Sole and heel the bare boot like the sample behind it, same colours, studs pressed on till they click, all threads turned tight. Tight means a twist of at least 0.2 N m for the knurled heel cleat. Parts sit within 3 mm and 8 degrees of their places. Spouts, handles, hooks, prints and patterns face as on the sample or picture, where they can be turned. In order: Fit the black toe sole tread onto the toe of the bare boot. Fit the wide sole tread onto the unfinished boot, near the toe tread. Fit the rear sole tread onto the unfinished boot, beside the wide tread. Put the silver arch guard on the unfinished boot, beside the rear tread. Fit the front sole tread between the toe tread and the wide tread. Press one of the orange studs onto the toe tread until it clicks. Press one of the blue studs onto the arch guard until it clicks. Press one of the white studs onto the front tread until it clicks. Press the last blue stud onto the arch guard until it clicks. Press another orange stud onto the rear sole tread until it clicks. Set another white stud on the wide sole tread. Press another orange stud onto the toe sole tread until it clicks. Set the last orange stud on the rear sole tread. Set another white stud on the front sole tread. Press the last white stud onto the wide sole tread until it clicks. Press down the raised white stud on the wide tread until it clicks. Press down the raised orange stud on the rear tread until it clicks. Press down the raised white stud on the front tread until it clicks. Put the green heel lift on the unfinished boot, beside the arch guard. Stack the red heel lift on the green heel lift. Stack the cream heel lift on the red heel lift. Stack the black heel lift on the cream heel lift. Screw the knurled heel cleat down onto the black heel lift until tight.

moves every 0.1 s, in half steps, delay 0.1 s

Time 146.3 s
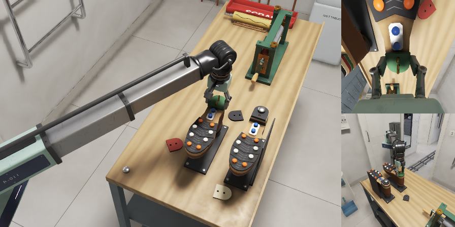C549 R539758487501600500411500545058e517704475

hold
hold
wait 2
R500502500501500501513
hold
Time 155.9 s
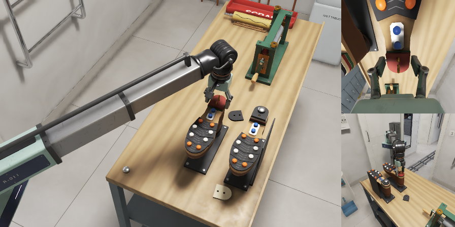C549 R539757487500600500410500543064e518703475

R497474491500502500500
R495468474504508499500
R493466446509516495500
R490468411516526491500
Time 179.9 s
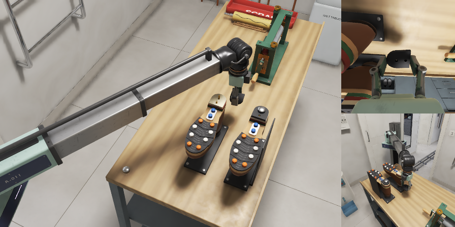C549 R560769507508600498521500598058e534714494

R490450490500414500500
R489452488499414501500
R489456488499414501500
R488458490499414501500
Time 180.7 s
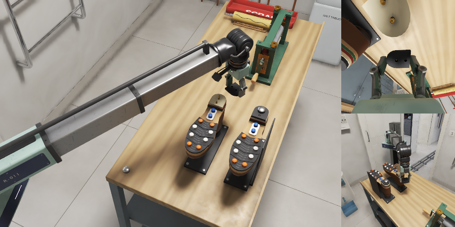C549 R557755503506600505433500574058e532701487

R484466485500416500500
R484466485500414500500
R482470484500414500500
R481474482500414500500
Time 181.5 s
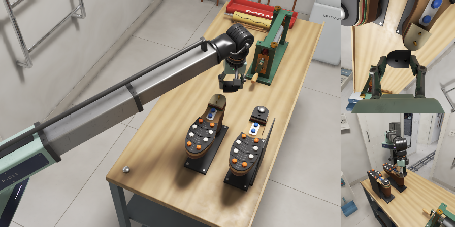C549 R550746498499600508401500488058e530693481

R473488476500414500500
R473490476500414500500
R471494475500414500500
R468500475500416500500
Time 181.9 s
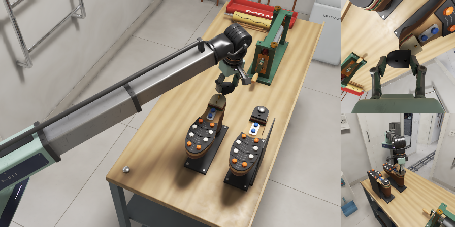C549 R547744494496600507414500449058e528692479

R468506475500416500500
R470512476500426500500
R475516479500438500500
R482518487500458500500
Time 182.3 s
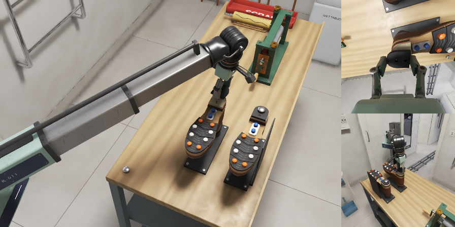C549 R541745490493600504448500415058e524693476

R490516493
R497512497
R500506500
hold
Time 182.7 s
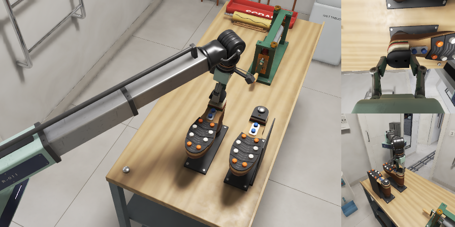C549 R540747489493600504456500410058e523695475

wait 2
R500500500
R501500499500498503500
R501504499
R501508499
R500514500
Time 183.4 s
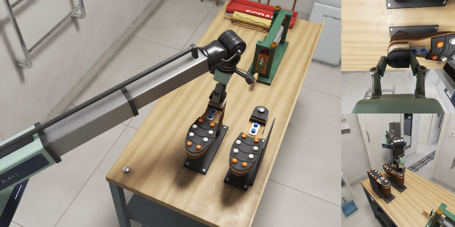C549 R540748489492600504457500410058e523695475

R500514500
R500516500
R500516500
R500516500
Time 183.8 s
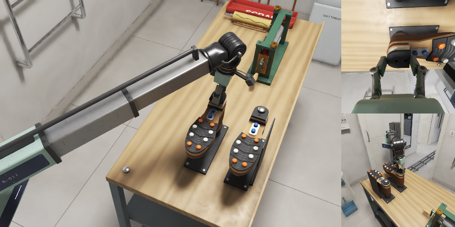C549 R540750489491600504457500410058e523698475

R500516500
R500514500
hold
hold
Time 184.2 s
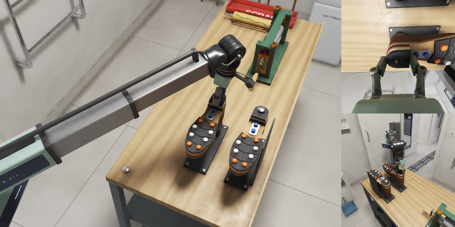C549 R540752489491600504457500410058e523700475

hold
R500500500500500500510
R500500500500500500509
hold
hold
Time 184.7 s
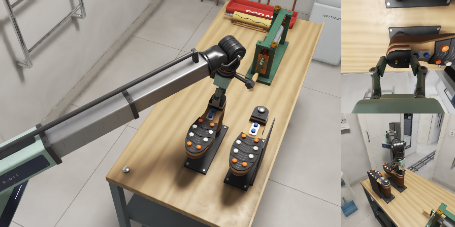C549 R540753489492600504457500410067e523700475

hold
R500490500
R497478500
R485470495
R466468490
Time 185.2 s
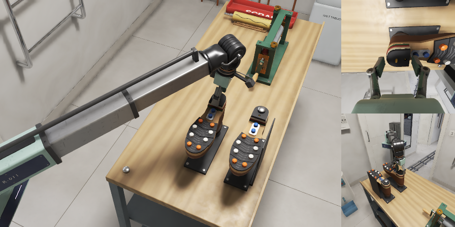C549 R540750489491600504457500410067e523697475

R433480478500498497500
R401494464499498496500
R376516449
R366534439499500496500
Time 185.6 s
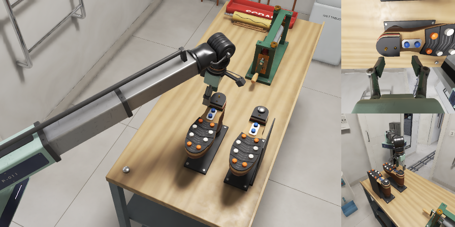C549 R529748485493600503458500409067e515695472

R366548433
R369558430497500497500
R372562428497500497500
R375566428497500497500
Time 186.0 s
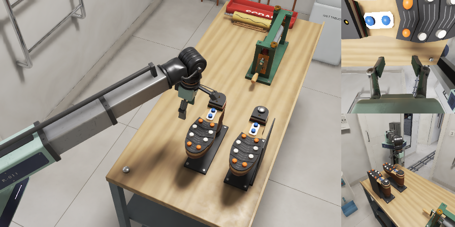C549 R508755475495600503458500409067e492702462

R377570426
R377572426497500497500
R378574428
R378576428499502496500
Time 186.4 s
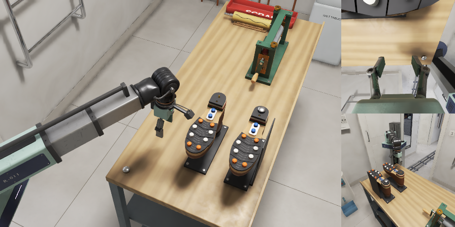C549 R488767463497600501458500409067e471712451

R379580429
R382580429499502496500
R386582431
R392582434497500497500
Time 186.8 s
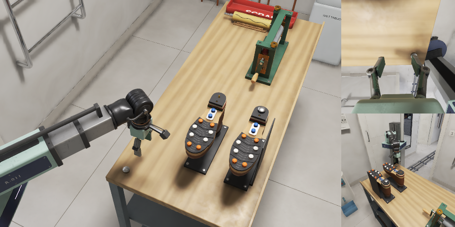C549 R468779452499600501457500410067e450723440

R413578448
R438570463499500499500
R465548480
R483526491
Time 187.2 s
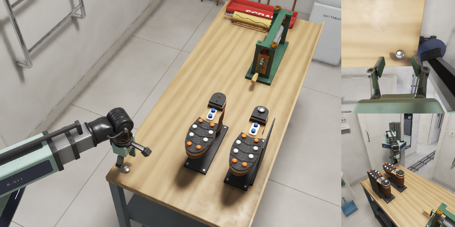C549 R455792444500600500457500410067e434733431

hold
hold
hold
R501516501
R501532504
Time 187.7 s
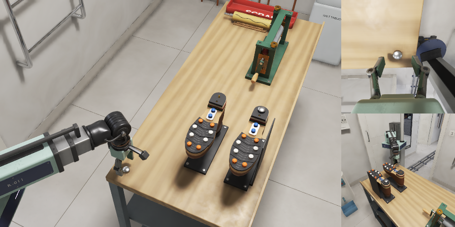C549 R454794443500600500457500410067e432736430

R501540504
R500534503
hold
R500510500
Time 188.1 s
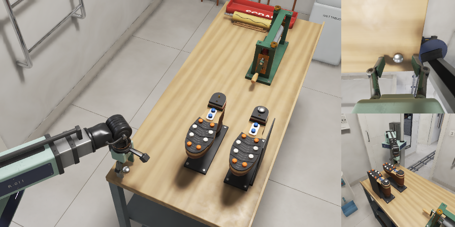C549 R454799444500600500457500410067e433740431

hold
hold
hold
R500500500500500500460
R500500500500500500460
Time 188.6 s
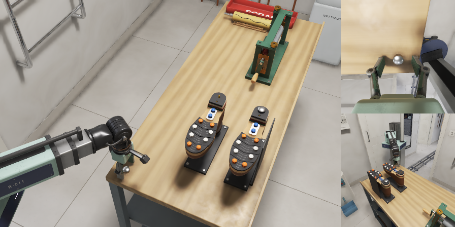C549 R454800444500600500457500410067e433741431

R500500500500500500460
hold
R500500500500500500460
R500500500500500500472
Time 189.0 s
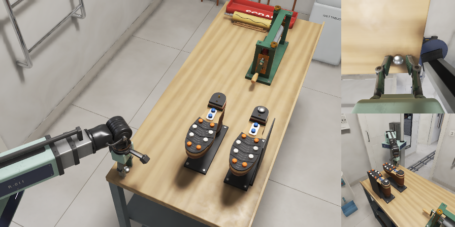C549 R454800444500600500457500410027e433741431

hold
hold
R501496501
R511476506
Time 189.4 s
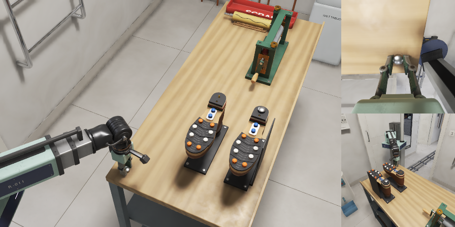C549 R454800444500600500457500410026e433741431

R525452515
R553426530
R579410544
R601404556
